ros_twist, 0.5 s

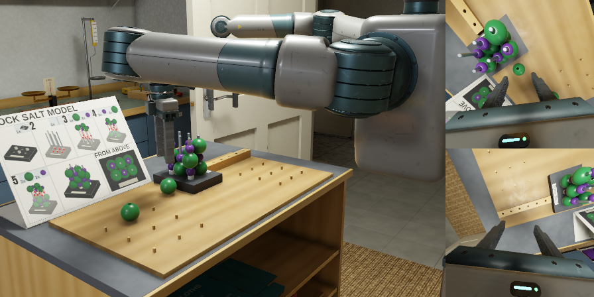R 750 -260 215, 0 0 -100, 42 91 0, 80. L 690 79 130, 0 0 -100, -90 43 0, 64. Base. Camera -219 942 502, 61 -75 -27, -78 -63 -2

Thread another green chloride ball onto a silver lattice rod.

right_twist: {linear: {x: 0.000, y: 0.000, z: 0.000}, angular: {x: 0.00, y: 0.00, z: 0.00}}
right_gripper: {position: 0.080}
left_twist: {linear: {x: 0.001, y: -0.009, z: -0.071}, angular: {x: 0.00, y: -0.01, z: 0.47}}
left_gripper: {position: 0.064}
cmd_vel: {linear: {x: 0.000, y: 0.000}, angular: {z: 0.000}}
